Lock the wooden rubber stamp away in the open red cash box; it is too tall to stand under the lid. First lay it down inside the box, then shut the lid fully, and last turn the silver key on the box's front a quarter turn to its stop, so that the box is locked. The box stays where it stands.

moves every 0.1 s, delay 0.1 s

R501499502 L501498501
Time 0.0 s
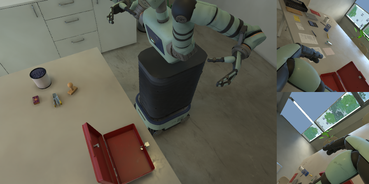C551 R489604431543503410410502457081t513490603i518589604m503590605e448612538 L575626373405529489481473594081t513510603i518411604m503411605e546586414

L501499502
L501500502500500498500
R500498501 L502501502500499495500
R500498501 L504503502501499492500
L506505503502499490500
L508506504503498487500
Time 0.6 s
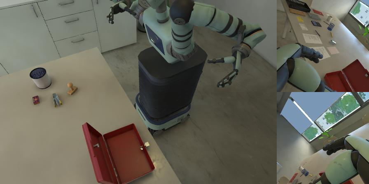C551 R489604431543503410410502457081t513490603i518589604m503590605e448612538 L576628374408537488478474594081t513510603i518411604m503411605e545587413

L509507504504497483500e483515482
L511508506504498480500e481519479
L513508508505498477500e482521479
L515507510507498475500e481523479
L517504512509498472500e481526477
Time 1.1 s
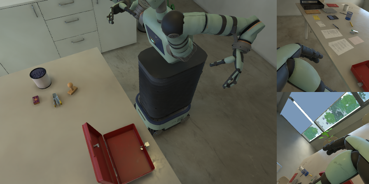C551 R489604431543503410410502457081t513490603i518589604m503590605e448612538 L583634377429569489464477590081t513510603i518411604m503411605e537595404

L518502515510498470500e482531475
L518498518512498468500e483535474
L518494521515498466500e485540473
L516488524518498465500e488543473
L512482527521497464500e493546473
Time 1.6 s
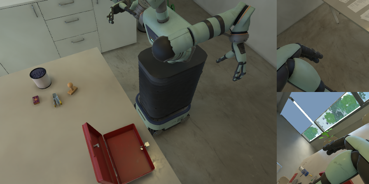C551 R489604431543503410410502457081t513490603i518589604m503590605e448612538 L594634386482598507448484584081t513510603i518411604m503411605e529612390

L507475529523496463500e497548474
L501470530525495463500e503551475
L491465530528493463500e508553476
L479461529531490463500e512554479
L467461526532486464500e517553482
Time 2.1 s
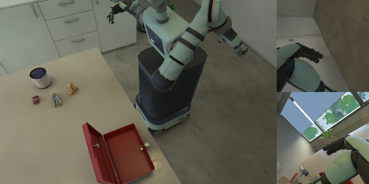C551 R489604431543503410410502457081t513490603i518589604m503590605e448612538 L595618403544573552431490571081t513510603i518411604m503410605e530638376

L454463522533483465500e526553483
L440468517533479467500e532550486
L427477511531475467500e536546490
L416490505529470467500e542542493
L402505502526463467500e548534496
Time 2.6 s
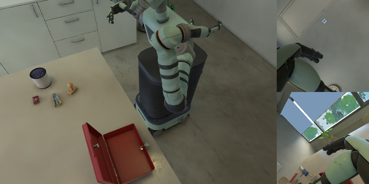C551 R489604431543503410410502457081t513490603i518589604m503590605e448612538 L563600413538495592408511538081t513510603i518411604m503410605e545664367

L378528503518450463500e553521498
L361552502506441457500e549507500
L371560496498447456500e531498500
L397550490500460459500e512497500
L417534487507471461500e499502500
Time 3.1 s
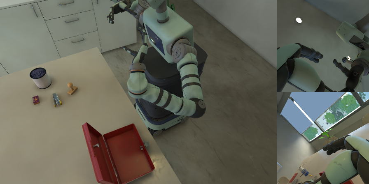C551 R490604431543503410410502457081t513490603i518589604m503590605e448612538 L493621412441485579438571467081t513510603i518411604m503410605e567674366

L429521488516479463500e489504500
L438513491523484465500e482508501
L443511494528488465500e477511503
L447513497530490466500e474510504
L451518500530491467500e473509505
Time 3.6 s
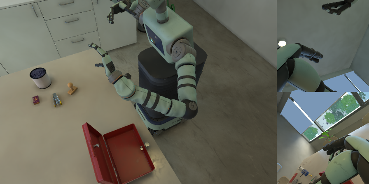C551 R489604431543503410410502457081t513490603i518589604m503590605e448612538 L455634405419511557508599492081t513510603i518411604m503410605e560677367

L455522504529491468500
L460525507528491470500
L465528510526491471500e472505508
L471529513523490472500e473500507
L477529515520490474500e473500508
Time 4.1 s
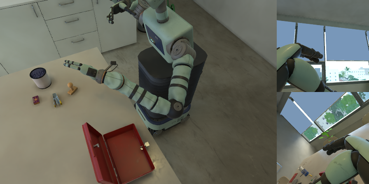C551 R489604431543503410410502457081t513490603i518589604m503590605e448612538 L432651407422529556557569544081t513510603i518411604m503410605e546681370

L482529516518490476500e474500509
L486527516515489477500e475498509
L491524517512489479500e476496509
L495522516509489482500e478496509
L497520514507490484500e480497509
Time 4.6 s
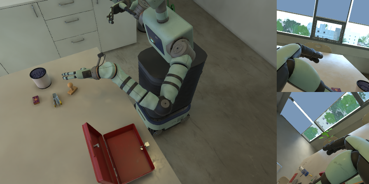C551 R489604431543503410410502457081t513490603i518589604m503590605e448612538 L424668415428546552566524571081t513510603i518411604m503410605e533681375

L499518512505490486500e482497508
L501516511503491488500e484496508
L502512509502492490500e486497507
L503509508501493491500e488497507
L503508507500494493500e489498506
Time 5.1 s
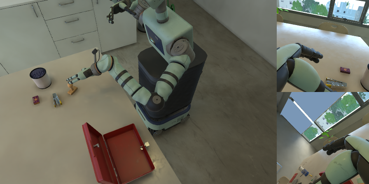C551 R489604431543503410410502457081t513490603i518589604m503590605e448612538 L424679420431558544556504583081t513510603i518411604m503410605e524679379

L503505505499495495500e492498505
L503504504499496496500
L502501503500497497500
L502500502
hold
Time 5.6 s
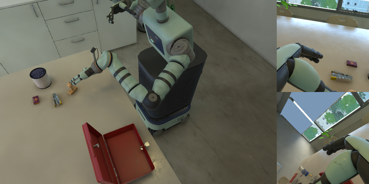C551 R489604431543502410410502457081t513490603i518589604m503590605e448612538 L425682422433564538549500587081t513510603i518411604m503410605e521679381

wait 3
L501498501
L502497502
hold
L501497501
hold
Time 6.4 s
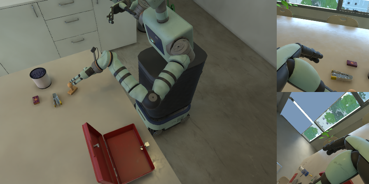C551 R489604431543502410410502457081t513490603i518589604m503590605e448612538 L426681422433564538549500587081t513510603i518411604m503410605e520679381

hold
L498507503499499500500t500497501i500504501m500504500
L494516505t500491501i500509501m500510500
L490526507t500488501i500513501m500512500
L487533509t500488500i500512500m500512500
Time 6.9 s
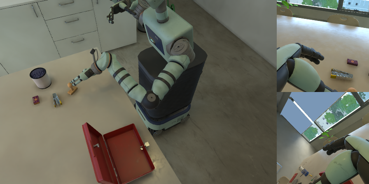C551 R489604431543503410410502457081t513490603i518589604m503590605e448612538 L423687423433564537549500587074t513504605i518418606m503417605e520681383

L486535510500500500500t500497500i500501500m500501500e493515512
L486534509t500486500i500508500m500505500
L488528508t500496500i500503500
L491522507t500489500i500507500
L494516505t500503500i500499500
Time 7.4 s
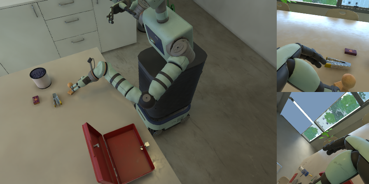C551 R489604431543502410410502457081t513490603i518589604m503590605e448612538 L416705428433565537549500587050t513491605i518429606m504427605e516689389

L496511503
L499504502
L501500501
hold
hold
L495504503t500499500i500502500m500503500
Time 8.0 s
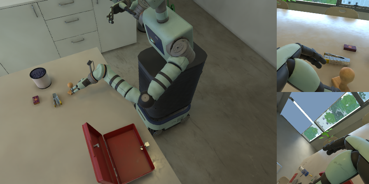C551 R489604431543502410410502457081t513490603i518589604m503590605e448612538 L414710429433564537549500587053t513493605i518428606m504428605e516692392

L489510505t500497500i500504500m500505500
L486514508500501500500m500505500
L485515509t500497500i500504500m500505500e488500513
L487513509t500497500i500505500m500505500
L489511508t500496500i500505500m500505500
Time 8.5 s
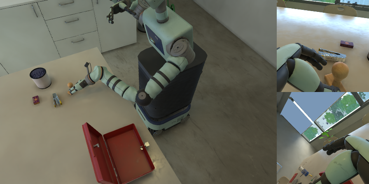C551 R489604431543502410410502457081t513490603i518589604m503590605e448612538 L408716432434565538549500587045t513491605i518432606m504433605e512693396

L492507505i500506500m500505500
L495504504t500496500i500506500m500505500
Lt500495500i500507500m500505500
Lt500495500i500507500m500505500
Lt500494500i500507500m500505500
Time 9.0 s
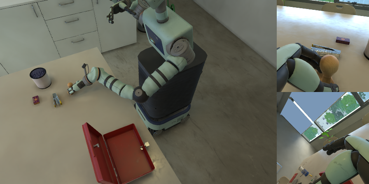C551 R489604431543502410410502457081t513490603i518589604m503590605e448612538 L403720434434565538549500587031t513485605i518442606m504441605e508694401

Lt500494500i500507500m500505500
Lt500494500i500507500m500505500
Lt500494500i500507500m500505500
Lt500494500i500508500m500505500
Lt500498499i500504499m500505500
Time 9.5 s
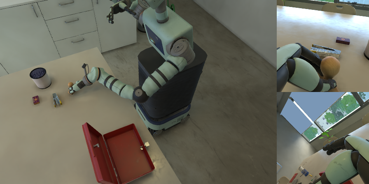C551 R489604431543502410410502457081t513490603i518589604m503590605e448612538 L403720434433565538549500587014t513477605i518452606m504449605e508694401

Li500502499m500505500
Lm500506500
Lt500493499i500506499m500501499
Lt500488497i499508497m500501498
Lt501484496i499510496m500502497
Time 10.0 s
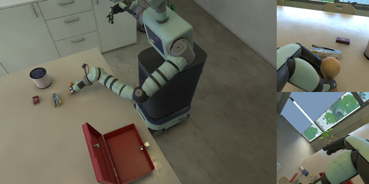C551 R489604431543502410410502457081t513490603i518589604m503590605e448612538 L403720434433565538549500587012t513478605i518454606m504454606e509694401

hold
hold
L501487500499501499500
L502474499497502497500
L507463493493503493500e494475490
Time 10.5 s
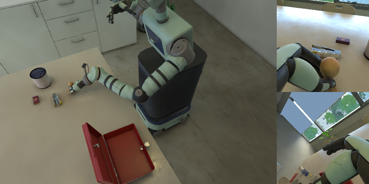C551 R489604431543502410410502457081t513490603i518589604m503590605e448612538 L403718434434565538550500587010t512476605i518455606m503453605e508693401

L513456486488504490500e496467485
L522464477486505488500e504470479
L529476469487506488500e513476474
L532486465487506488500e518480473
L534492463486505487500
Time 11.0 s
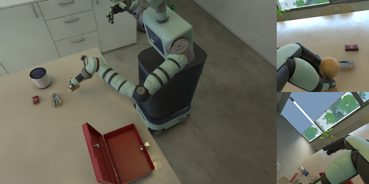C551 R489604432543502410410502457081t513490603i518589604m503590605e448612538 L413702424450582527557508581010t512476605i518455606m503453605e510679390

L534494463486505487500
L534494463487505487500
L534495463486505487500
L534496463486506487500
L534497463486506487500
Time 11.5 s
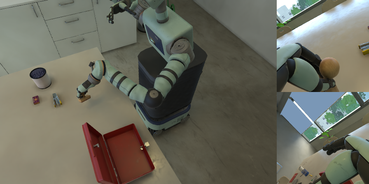C551 R489604431543502410410502457081t513490603i518589604m503590605e448612538 L431699403472596508568514572010t512476605i518455606m503453605e523671377

L534497463486505487500
L534498464486505487500
L535499464486505487500e526485489
L535500464487505487500t503486497m500504499
L534500463487505487500
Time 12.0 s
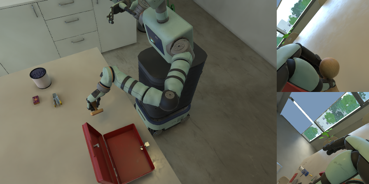C551 R489604431543503410410502457081t513490603i518589604m503590605e448612538 L451699382494598484578515561010t512476605i518455606m503453605e539663369

L534501463486505487500
L534501464486505487500
L534501465486505488500
L534503465486505488500
L533506466486505487500
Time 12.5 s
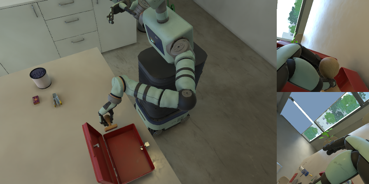C551 R489604431543503410410502457081t513490603i518589604m503590605e448612538 L470700360513590459587510549009t513476605i518455606m503453605e555657366

L531511468487504488500
L522520477488504490500
L513527488490504491500
L506525495493502494500
L502520500496501497500
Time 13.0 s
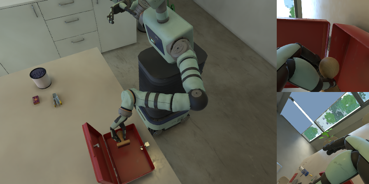C551 R490604431543503410410502457081t513490603i518589604m503590605e448612538 L484709345526574438592501540009t513476605i518455606m503453605e565658365

L501510502
hold
hold
hold
L500499501
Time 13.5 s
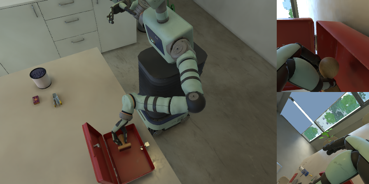C551 R489604431543503410410502457081t513490603i518589604m503590605e448612538 L485715344527571435592500539009t513476605i518455606m503453605e564661365

hold
L500500501
L501504502
L501509502t501486496
L500512501e494505500
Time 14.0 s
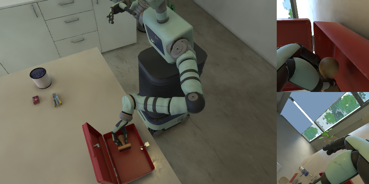C551 R489604431543503410410502457081t513490603i518589604m503590605e448612538 L484717344527571435592500539009t513476605i518455606m503453605e563662365

L500511501
L500509501500501499500
L501507502
L501504502
L501501501
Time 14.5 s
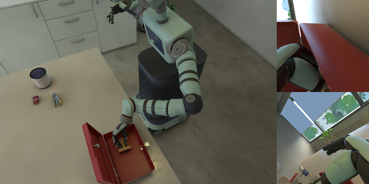C551 R489604431543503410410502457081t513490603i518589604m503590605e448612538 L484724344528571435592499538009t513476605i518455606m503453605e562664365

hold
L500498501
hold
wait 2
Lt500489497i499507498m500502499
L501497501t500496499i500502499m500501499
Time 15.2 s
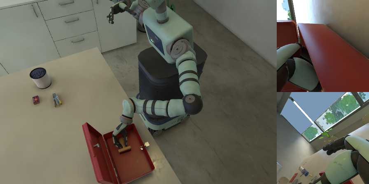C551 R489604431543503410410502457081t513490603i518589604m503590605e448612538 L484724344528571435592499538009t513476605i518455606m503453605e562665365

L501496501t500501500i500500499m500499500
L500496501t500501500i500499500m500499500
L500496501t500502500i500498500m500498500
L500496501t500502500i500498500m500497500
L501492502t500505500i500493500m500493500
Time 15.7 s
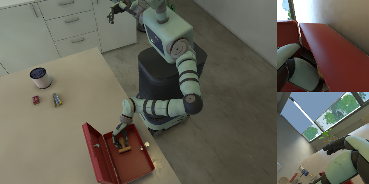C551 R489604431543503410410502457081t513490603i518589604m503590605e448612538 L484723344528571435592499538014t513478605i518452606m503451605e562664365

L501487502t500508499i500486499m500489500
L501481501t500512499i500483499m500486500
L500475501t500514499i499482499m500485500
L500468501t500516500i499482500m500483500
L501464502i500487500m500486500
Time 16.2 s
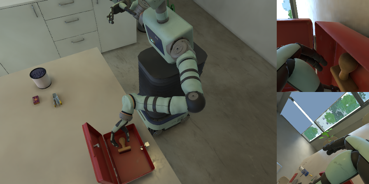C551 R489604431543503410410502457081t513490603i518589604m503590605e448612538 L484714344527571435592499538048t513493604i518432605m503433605e563661365

L501466501t500505500i500493500
L500472501
L500477501
L500482501
L500489501
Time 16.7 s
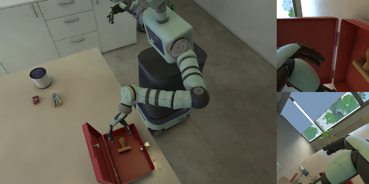C551 R489604431543503410410502457081t513490603i518589604m503590605e448612538 L484699344527571435592499538066t513500605i518422605m503422605e565654365

hold
L501498501
hold
R501498502
R502493503e498501498 L501492502499500501500e499499501
R503486503499500501500e497499496 L501484502e500495502
R504479503e499493497 L502478502e500491503
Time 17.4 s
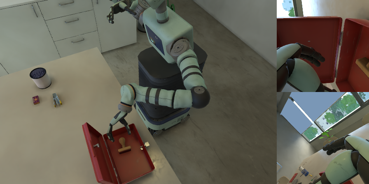C551 R489603431543503410410502457081t513490603i518589604m503590605e448612537 L484697344527571435592500538066t513500605i518422605m503422605e566653366

R504475503e501490498 L502474502e500489503
R502474503e501490499 L501473501e500490503
R500476502e502489500 L500475502e499490504
R499478501e502487501 L500478501e499488504
R500480501e502487501 L500480501e499488504
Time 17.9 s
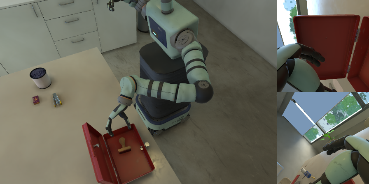C551 R491590432543502410410501457081t513490603i518589604m503590605e449605537 L485683344527571435592500538066t513500605i518422605m503422605e567646367

R500481501e502488501 L500480502e499489504
R500481501e502489501 L500480502e499489504
R499481501e502489501 L500481501e499490504
R499480501e502489501 L500481501e499490505
R499479501e502488500 L500480501e499490505
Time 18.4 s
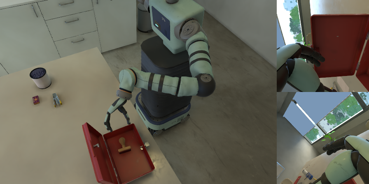C551 R491579432543502410410501457081t513490603i518589604m503590605e451597538 L485673344527571435592500538066t513500605i518422605m503422605e568639370

R499481501e502489500 L500480501e498491505
R499485501e501493500 L500485502e498494505
R498491501501500499500e500497499 L500492502e498499506
R498497501e499502498 L500497501500500499500e497504504
hold
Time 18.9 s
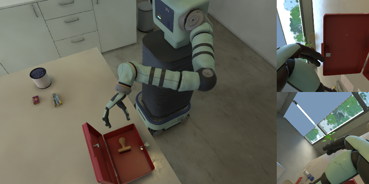C551 R490571431543503410410502457081t513490603i518589604m503590605e452592538 L484665344527571435592500538066t513500605i518422605m503422605e568635372

L500499501500500500500
hold
hold
L499495498501499504500
L496495494502497508500
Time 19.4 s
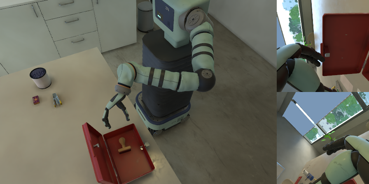C551 R489571431543503410410502457081t513490603i518589604m503590605e452593537 L484666344528571435592499538066t513500605i518422605m503422605e567635373

L493495489503496512500
L491495486505495515500
L490495484505494516500
L490495485505494517500
R501498502 L489497486505494517500
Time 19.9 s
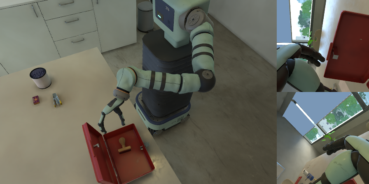C551 R489571431543503410410502457081t513490603i518589604m503590605e452593537 L479665337515580443587517547066t513500605i518422605m503421605e567637373

L488498486505494516500
L488500487504495516500
L488501488504494517500
L487502489505494517500
L486503489505494517500
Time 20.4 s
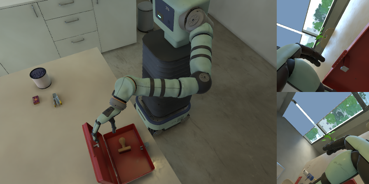C551 R489571431543503410410502457081t513490603i518589604m503590605e452593537 L472665329495588452572536559066t513500605i518422605m503421605e565641374

L486504490504494517500
L486505492504495516500
L486506493503496513500
L486507493502497509500
L486506495
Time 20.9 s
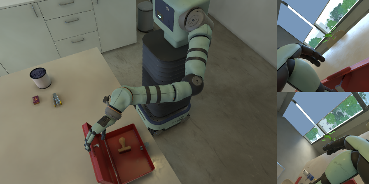C551 R489571431543503410410502457081t513490603i518589604m503590605e452593537 L463669323474587459553549570066t513500605i518422605m503421605e559647377

L488505497
L494502499
L499499501
hold
hold
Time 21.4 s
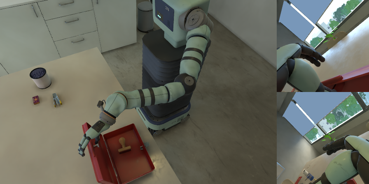C551 R489571431543503410410502457081t513490603i518589604m503590605e452592537 L458672321471587459550550571066t513500605i518422605m503421605e553649379

hold
hold
L500497502
L500497502
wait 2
L500509502t500495500i500506500m501505500
L501520502500500501500t500490500
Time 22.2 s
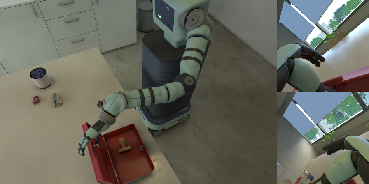C551 R489571431543503410410502457081t513490603i518589604m503590605e452592537 L458672321471587459550550571066t513500605i518422605m503421605e553649379

L506523504t500494500i500506500m500505500e503509503
L512520508t500496500i500505500m500505500
L521505512t500497500i500504500m500505500
L530492515t500498500i500502500m500502500
L533489516499500501500t500494500i500503500m500502500
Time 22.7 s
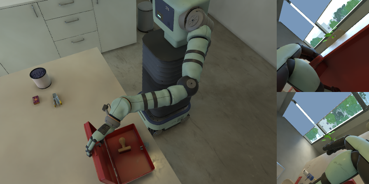C551 R489571431543503410410502457081t513490603i518589604m503590605e452592537 L462682324471586459550551570051t513492605i518430605m504427605e559653380

L534493517t500491499i500505500m500503499
L535498517498500501500e537499497
L534501516497500502500t500503500i500498500m500503500e537500499
L533506516496500503500e535504503
L533510516495500504500e534507507
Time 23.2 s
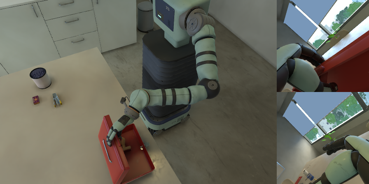C551 R490571431543503410410502457081t513490603i518589604m503590605e452593537 L481680332468584456549554569039t513484604i518435605m504431605e581654378

L532513515494500504500e532509509
L531516514494500504500e528511511
L528521513494499504500e525515514
L524524512494499504500
L520524511495500503500
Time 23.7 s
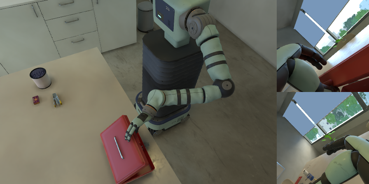C551 R490571431543503410410502457081t513490603i518589604m503590605e452593537 L498689339462576447544565562047t512491604i518431605m504431605e598659383

L517523509496500502500
L513521507497500502500t501498500
L510518506498500502500
L507514505t501497500e502506505
L504511504
